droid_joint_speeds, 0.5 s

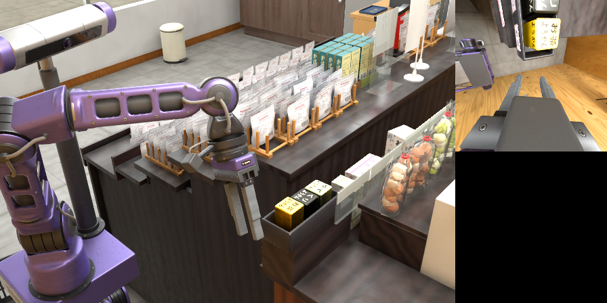R joints -145 -26 -91 90 -47 82 -25, 477 188 156, 37 -11 -92, 91 -13 39, 38. Torso joints 108. Camera 933 -284 712, -62 59 -51, 71 70 -5

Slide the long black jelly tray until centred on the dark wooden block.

[-0.14, -0.16, -0.13, -0.03, -0.21, -0.10, -0.26, 0.53, 0.000]
